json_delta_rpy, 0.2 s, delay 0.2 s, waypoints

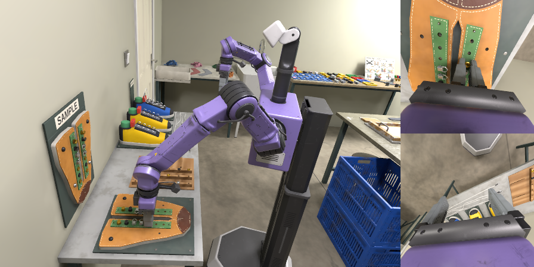R 325 -224 318, 0 0 -100, 0 100 0, 94. L 420 516 35, 0 0 -100, -28 96 0, 13. Base. Camera 141 1113 707, 19 -87 -45, -97 -25 8

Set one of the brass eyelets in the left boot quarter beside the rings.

{"right": {"position": {"x": 0.7, "y": 0.6, "z": -0.2}}, "left": {"position": {"x": 0.2, "y": -0.1, "z": -4.7}, "rotation": {"roll": -0.3, "pitch": 0.0, "yaw": -0.4}, "grip": 0.00}}
